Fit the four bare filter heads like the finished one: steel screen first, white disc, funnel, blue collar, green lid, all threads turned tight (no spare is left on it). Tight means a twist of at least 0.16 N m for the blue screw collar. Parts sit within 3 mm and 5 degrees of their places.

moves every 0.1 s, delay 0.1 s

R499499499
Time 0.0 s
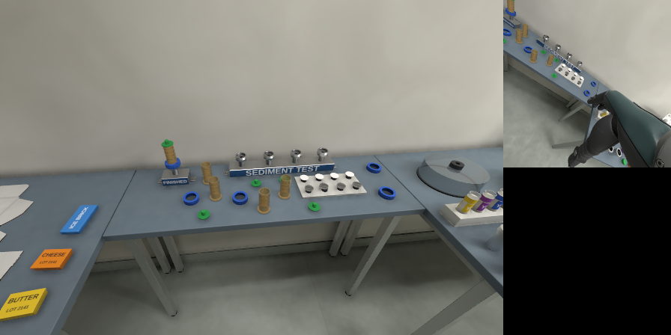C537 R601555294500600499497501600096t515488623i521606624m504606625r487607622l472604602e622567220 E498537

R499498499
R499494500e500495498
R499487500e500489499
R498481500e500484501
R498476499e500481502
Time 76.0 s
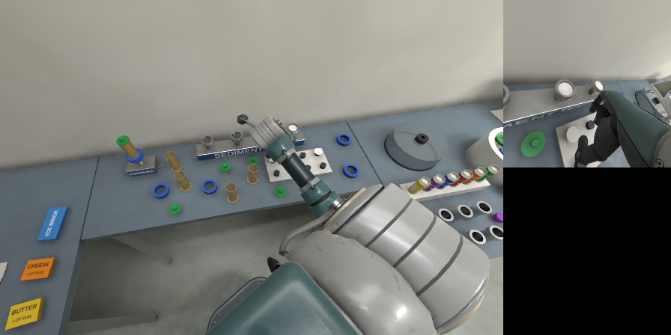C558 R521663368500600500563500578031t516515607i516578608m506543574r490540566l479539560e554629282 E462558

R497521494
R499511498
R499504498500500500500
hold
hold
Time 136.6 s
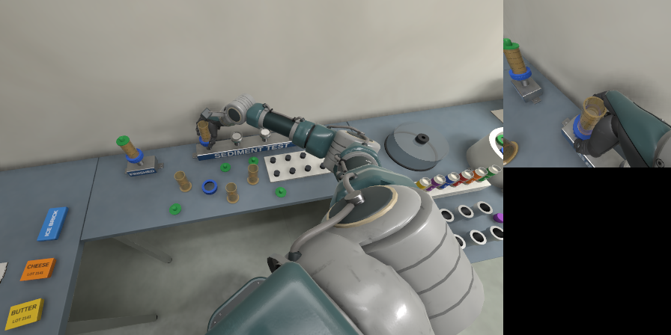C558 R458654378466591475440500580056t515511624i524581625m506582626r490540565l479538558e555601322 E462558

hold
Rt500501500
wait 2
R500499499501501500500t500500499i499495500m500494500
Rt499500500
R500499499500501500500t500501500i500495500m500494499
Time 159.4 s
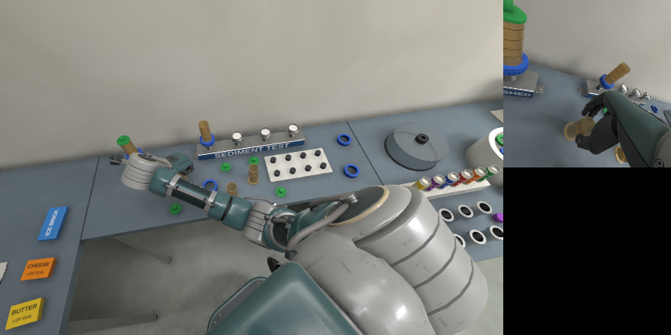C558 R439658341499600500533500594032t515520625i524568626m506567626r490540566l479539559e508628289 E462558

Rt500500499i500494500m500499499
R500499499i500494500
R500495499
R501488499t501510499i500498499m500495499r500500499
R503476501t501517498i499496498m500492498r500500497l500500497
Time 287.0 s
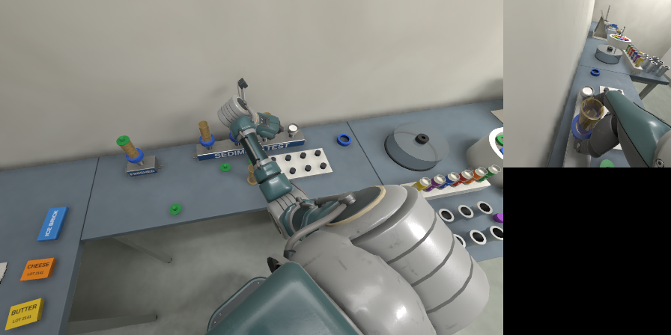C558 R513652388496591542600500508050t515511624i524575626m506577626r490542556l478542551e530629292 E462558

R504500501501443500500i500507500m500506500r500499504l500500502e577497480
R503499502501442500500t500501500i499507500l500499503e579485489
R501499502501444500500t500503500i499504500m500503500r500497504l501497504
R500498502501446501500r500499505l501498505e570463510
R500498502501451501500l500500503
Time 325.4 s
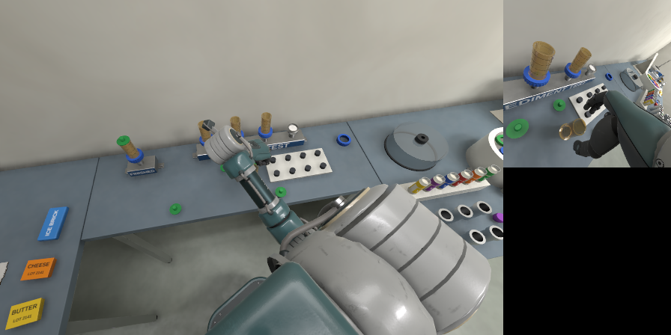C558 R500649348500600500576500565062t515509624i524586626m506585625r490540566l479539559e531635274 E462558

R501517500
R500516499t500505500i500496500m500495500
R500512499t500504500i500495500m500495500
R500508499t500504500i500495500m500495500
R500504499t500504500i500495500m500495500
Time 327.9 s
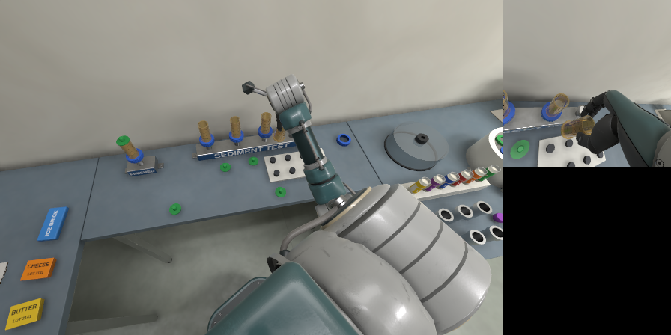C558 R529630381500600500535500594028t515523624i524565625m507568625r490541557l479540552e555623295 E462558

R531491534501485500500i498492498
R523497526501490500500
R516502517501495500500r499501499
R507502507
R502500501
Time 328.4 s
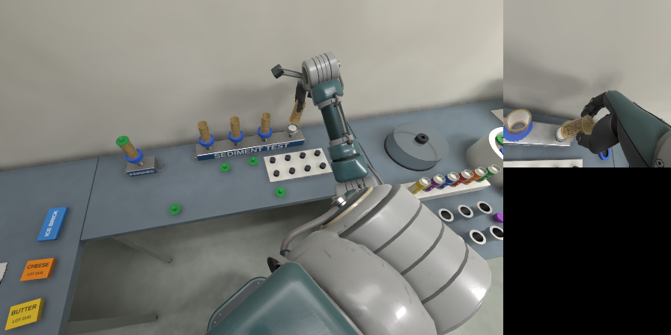C558 R541628395500600500516500599028t515523624i524565625m507568625r490542556l478541551e561617300 E462558

hold
hold
hold
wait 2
R496504496500500497500
R493508494500500494500
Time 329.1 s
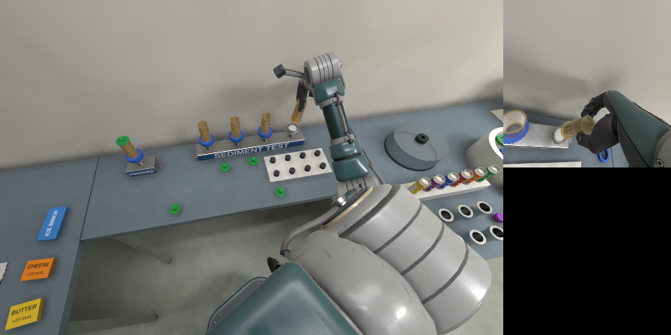C558 R541628395500600500517500599028t515523624i524565625m507568625r490542556l478541551e561618300 E462558

R492512494500500493500
R493513495500500493500
R495512496
R498510498
R500507499
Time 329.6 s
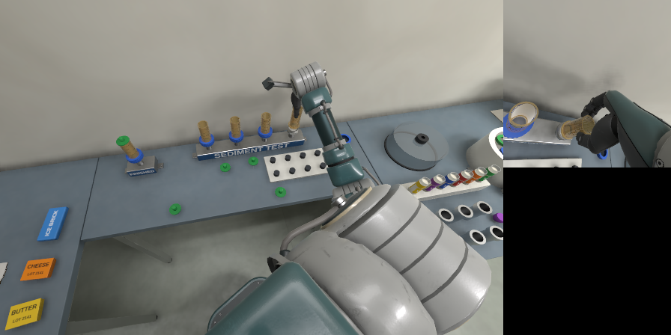C558 R539635393510599500516498599028t515523624i524565625m507568625r490542556l478541551e560619298 E462558

R500505499
R500503498
R499503498
hold
hold
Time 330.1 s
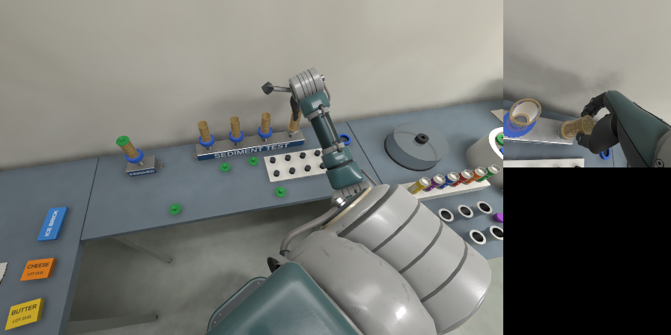C558 R539637393510600500516498599028t515523624i524565625m507568625r490542556l478541551e560620298 E462558

hold
Rt500509499i500496499m500496499
R500501499500501500500t500501500i500500501m500499500
R500500499t500499500i500501500m500501500
R500500498t500499500i500502500m500502500
Rt500498500i500502500m500502500
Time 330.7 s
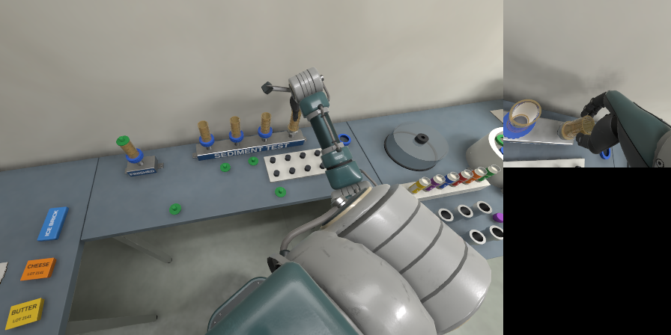C558 R539637394510600500517498598031t515521624i524566626m507569625r490542556l478541551e560620298 E462558

R500498498t500498500i500503500m500503500
R500493499t500492500i500511500m500508500r500500503l500499502
R500489499t500488500i500516500m500513500r500499504l500498505
R502485499t500484500i500518500m500516500r500498507
R507484499500500501500t500487500i500514500m500514500
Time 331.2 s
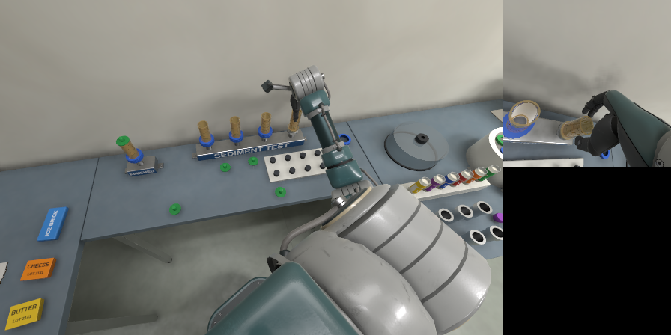C558 R539635393510600500517498598054t515512625i524581626m507581625r490541560l478540555e560619299 E462558

R521493499501500505500t500493500r500500504l501500502
R535505498501500509500r500500502
R545515497502500512500r500500502l501500502
R549519498502500514500
R549521499502500514500r500500501l500500502
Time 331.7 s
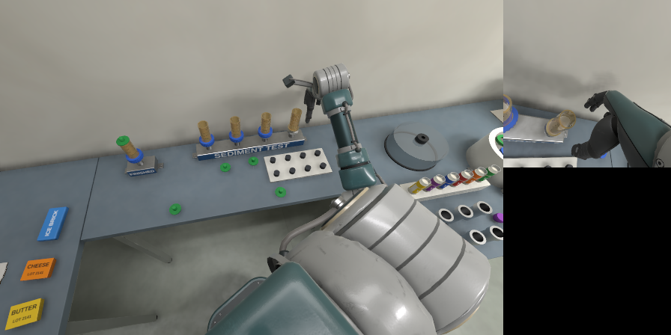C558 R554636393496600502517499599075t515502625i524591626m507592625r490540565l479539558e567620291 E462558

R548522499502500514500
R548524498502500513500
R548525498503500513500
R546527499503500512500
R544528499502500511500
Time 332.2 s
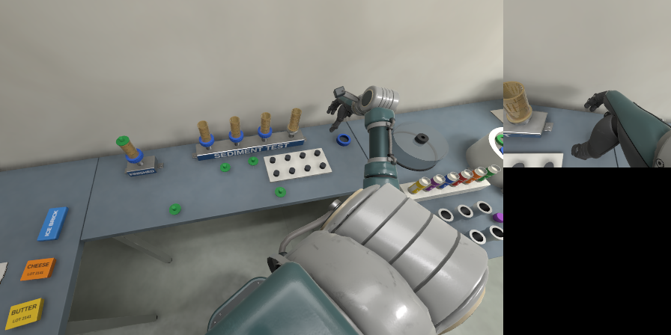C558 R578649393471595505517500599075t515502625i524591626m507592625r490540566l478539560e572618288 E462558

R539528499502500509500
R532528499501500507500
R520524499
R510518499500500501500
R503509498
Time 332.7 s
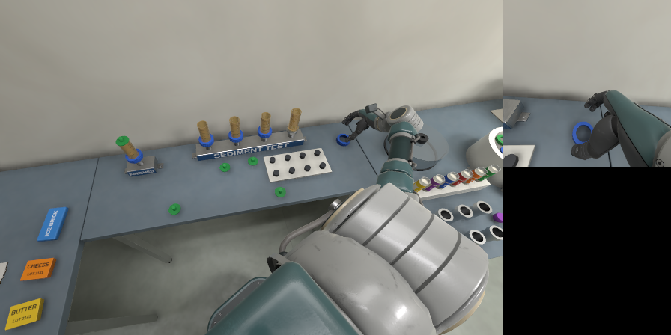C558 R594663393458591506516501599075t515502625i524591626m507592625r490540566l478539560e574614293 E462558

R501502498
hold
hold
R499499499
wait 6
R498506498t500504500i500498500m499495500
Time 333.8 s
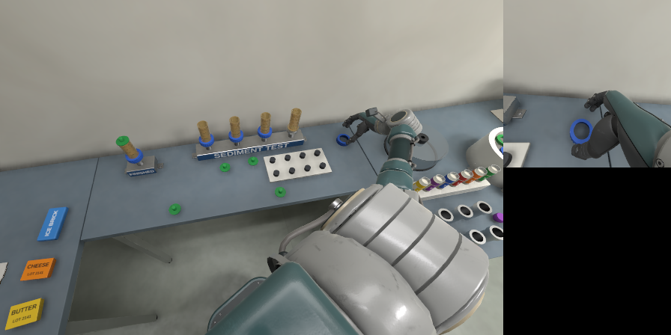C558 R595664393458591506516501599075t515502625i524591626m507592625r490540566l478539560e574614293 E462558

R498512498
R498516498t500504500m500495500
R498514499t500504500i500498500m500495500
R498511499t500504500m500495500
R499507499t500504500i500498500m500495500
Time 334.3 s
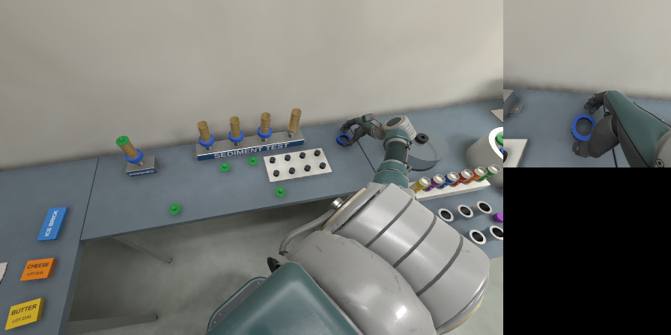C558 R594671393458591506516501599063t515508625i524588626m506584626r490540566l478539560e572614295 E462558

Rt500504500i500498500m500495500
Rt500504500m500495500
Rt500504500i500497500m500495500
Rt500504500m500495500
Rt500504500m500495500
Rt500499500i500497500m500500499
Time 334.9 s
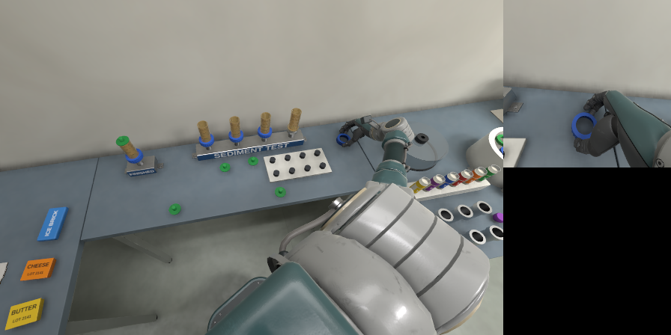C558 R594672393458591507516500599053t515513625i524585626m506577626r490540566l478539560e572614295 E462558

hold
R499499498i500497500
R499493498i500496500
R499485498i500496500m500500501
R498472499i500495500
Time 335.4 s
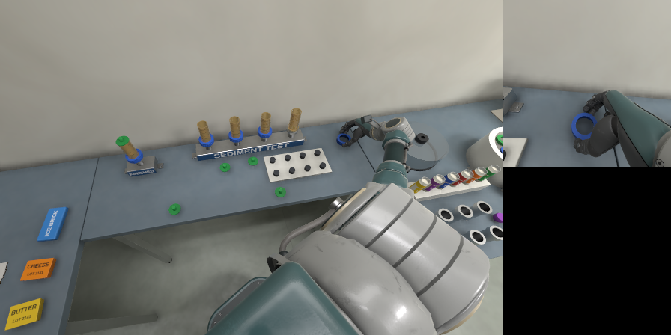C558 R594670393458591506516501599052t515511625i524579626m506578625r490540566l478539560e573614294 E462558

R496460499501499500500i500494499
R490451499501497500500i500494500
R484448499500494500500i500494500
R476449499500490500500i500495500
R468453500500488500500i500494500
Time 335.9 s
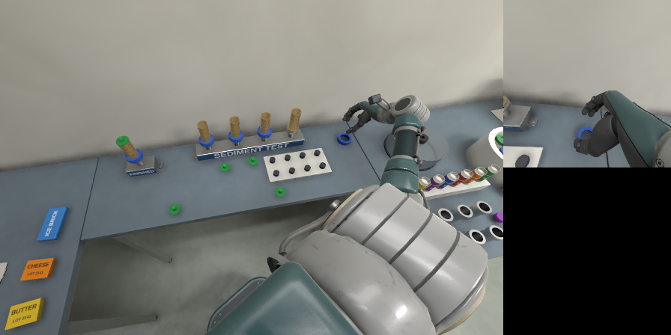C558 R588646393459591504508500600047t515512625i524570626m507578626r490540566l478539560e576613291 E462558

R461459500500485500500i500494500
R456465500500483501500i500494500
R453472500500481501500i500494500
R451478501500481500500i500494500
R450483501500480500500i500494500
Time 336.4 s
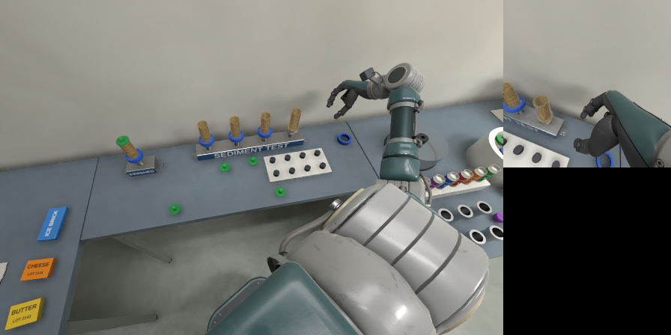C558 R565630393460591491478500598043t515512625i524561626m507578626r490540566l478539560e576610297 E462558

R449488500500481501500i500493500
R450494500501482501500i500493500
R454499500501484501500i500493500
R465503500500489501500t500509499i499497498m500496499
R478506499500495500500t500505500i499497499m500497500
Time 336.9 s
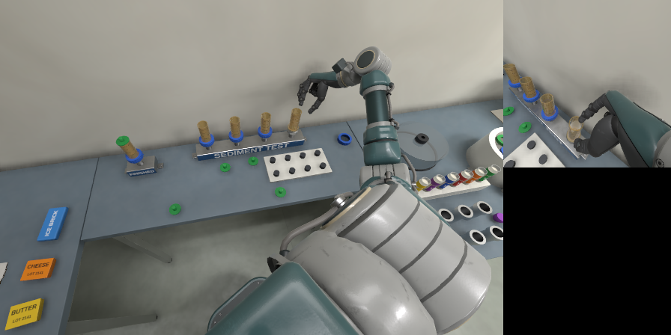C558 R542628394464591479450500587035t515514624i524551626m506577625r490540566l478539560e571608305 E462558

R489504498t500507500i500499500m500495500
Rt500506500m500495500
Rt500507500m500495500
Rt500506500m500495500
Rt500506500m500495500
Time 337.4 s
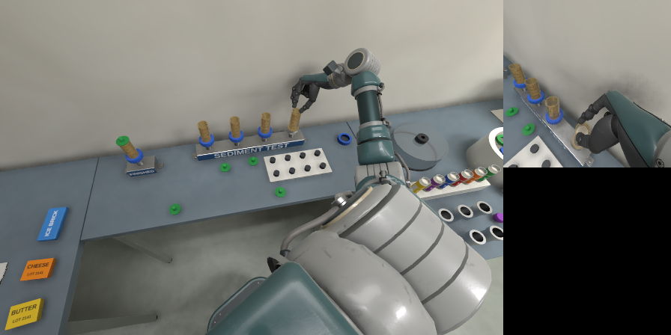C558 R539629393464591479449500586021t515524624i524550626m506569625r490540566l478539560e570609305 E462558

Rt500506500m500495500
Rt500506500m500495500
Rt500506500m500495500
Rt500505500m500495500
Rt500505500m500495500
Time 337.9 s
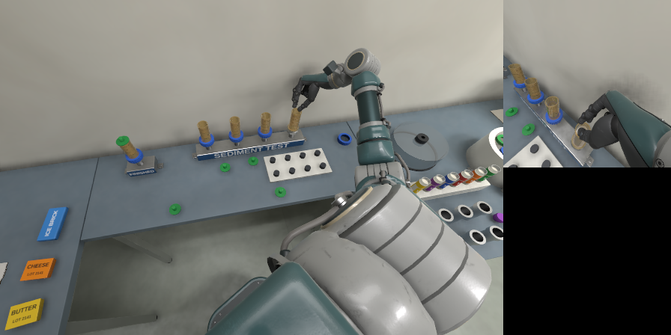C558 R539629393464591479450500586008t515533625i524550626m506561625r490540566l478539560e570609305 E462558

Rt500505500m500495500
Rt499505500m500494500
Rt499505500m500494500
Rt500505500m500494500
Rt501504499i499498499m500498499
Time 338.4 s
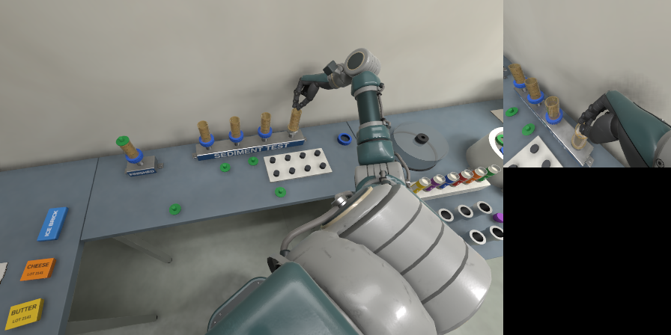C558 R539629393464591479450500586000t515540625i524550626m506552626r490540566l478539560e570609305 E462558

Rt501511496i498495498m499495497r500501498l501500498
Rt502516494i498492497m499493496r500500497
Rt501508497i499496498m500496498r500500497l501501497
R501499499t501502499i500499499m501500500r500500498l501500498
R510498499500502500500t500492501i501509501m501510502l501500500
R521498498500505500500t500474502i502527503m501525503r500500502l500500502
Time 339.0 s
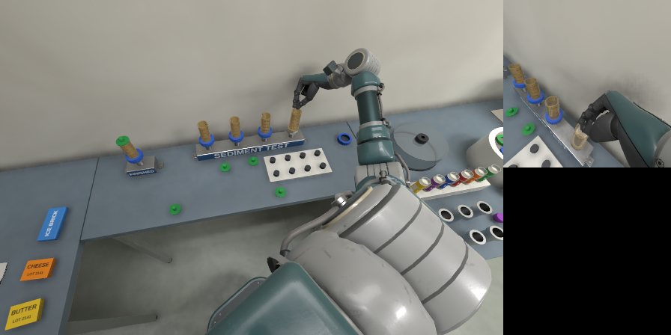C558 R539629394464591479450500586000t515542624i524551625m507551625r490540562l479540556e570608305 E462558

R535502498500509500500t500464501i503536501m500532501l500500502
R544507498500512500500t500468500i500530499m499530499r500500502l500500502
R549512498500514500500i498517497r500500502
R549515499500515500500t500492499l500499501
R548518499500514500500t500498499
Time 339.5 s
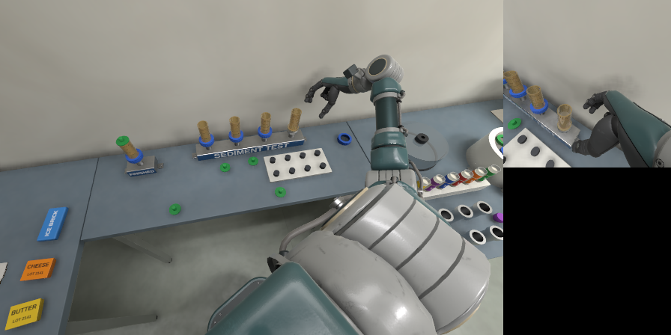C558 R560632394460591486468500595072t515503625i525590626m506590626r490540566l479540559e576609299 E462558

R547520499500513500500
R545523498500513500500
R543526498500512500500
R540531498500511499500
R536535499500509499500
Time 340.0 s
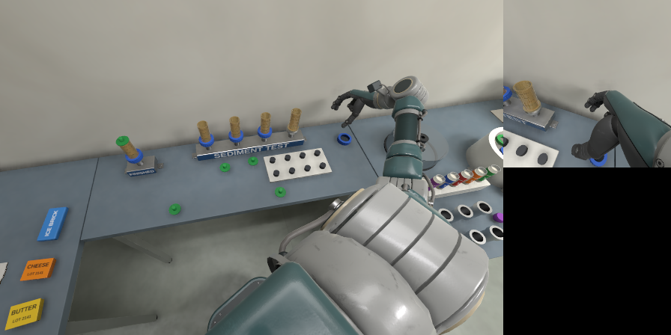C558 R584645394457590496490500600074t515502624i524591625m506591626r490540566l479539559e578609296 E462558

R527537499500506499500
R518536499500504499500
R510529499
R504521499
R500510499
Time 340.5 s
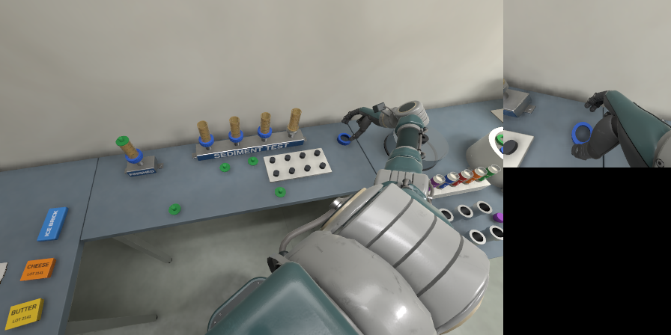C558 R595662394457590499499500600074t515502624i524591625m506591626r490540566l479539559e577606301 E462558

R499503498
hold
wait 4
R498498499
hold
hold
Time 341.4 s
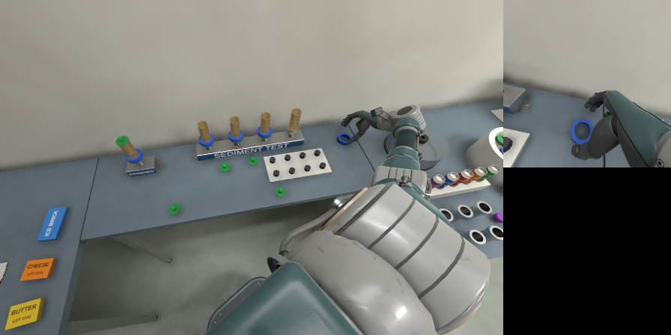C558 R595664394458591499499500600074t515502624i524591625m506591626r490540566l479539559e577606301 E462558

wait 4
R499503498t500503500i500497500m500499499
R499507497t500508501i500495501m500497500r500500498l500501499
R499511497t500501500i500499500m500499500r500501500l501500500
R500513497t500499500i500501500r500500501
R500512498r500500501l500500501
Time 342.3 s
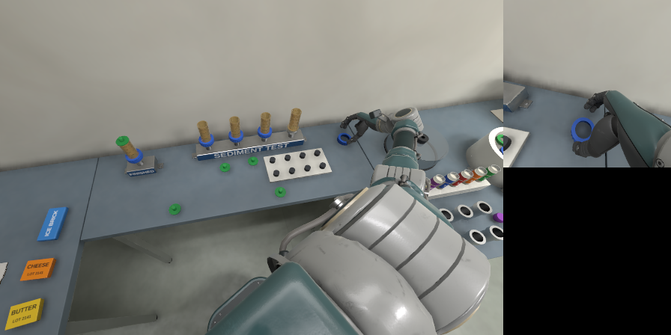C558 R595668394458591499499500600068t515506625i524588625m506590625r490540565l479539559e576606303 E462558

R499509498
R498506498
R499503498
R499500498
hold
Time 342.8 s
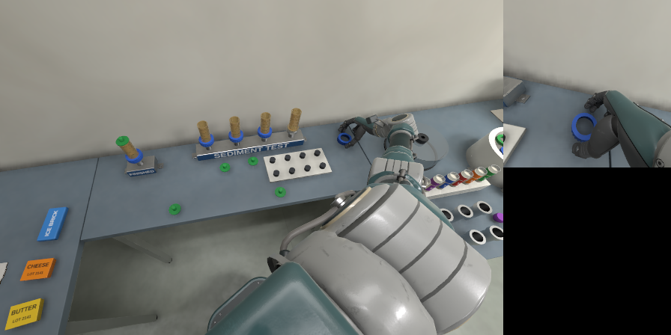C558 R596672394458591499499500600070t515504625i524590625m507590625r490540566l478539560e575604305 E462558

hold
Rt500504500i500494500m500495500
hold
Rt500504500i500494500
Rt500504500i500494500m499495500
Rt500504500i500495500m499495500
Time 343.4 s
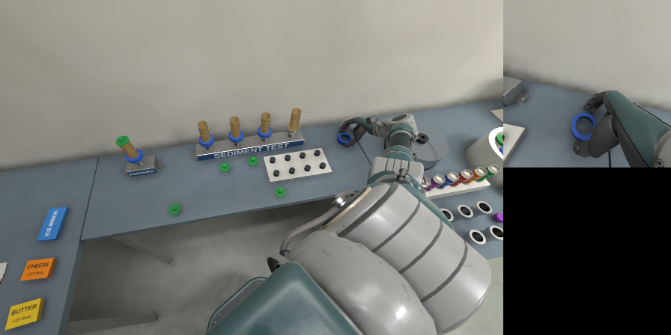C558 R596672394458591499499500600061t515508625i524583625m507586625r490540566l478539560e575604305 E462558

Rt500504500i500495500m499495500
Rt500504500i500495500m500495500
Rt500504500i500495500m500495500
Rt500504500i500495500m500495500
Rt500499500i500501500m500495500
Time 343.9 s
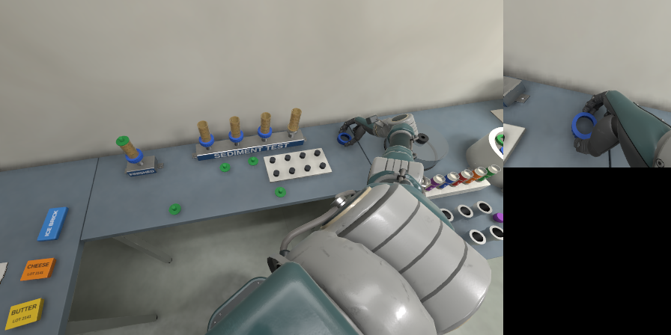C558 R596672394458591499499500600050t515513625i524576625m507580625r490540566l478539560e575604305 E462558

hold
Rm500496501
Rt500504500i499498500m499500500
Rt501511499i499494499m499497499r500500498l501500498
Rt501517498i499491499m499494498r500500497l501500497
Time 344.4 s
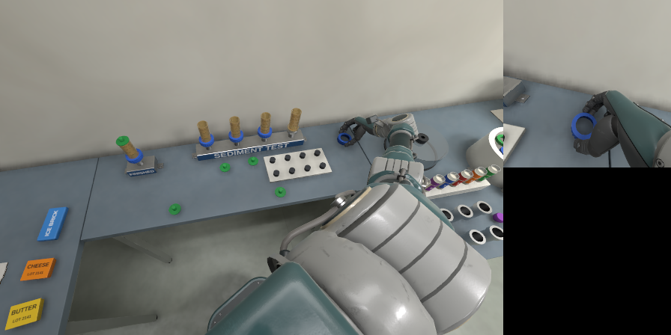C558 R596672394458591499499500600049t515512625i524576625m507577625r490540566l478539560e575604305 E462558

Rt501518497m499492498r500500497
Rt501518497i499490498m500490498r500500497l501500497
Rr500500497
R499500498r500500497l500500498
Ri499490499r500500497l500500498
